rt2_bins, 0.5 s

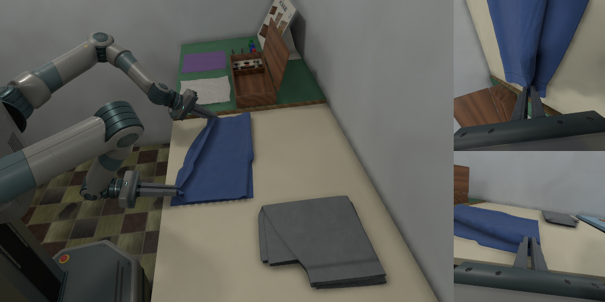R 553 -46 34, 97 -14 -22, -14 -99 0, 9. L 754 346 36, 77 7 -64, -64 9 -76, 8. Base. Camera 664 -821 810, 9 76 -64, 98 -19 -10

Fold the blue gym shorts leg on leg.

0 136 128 136 130 134 128 246 131 128 133 128 128 128 247 128 128 128
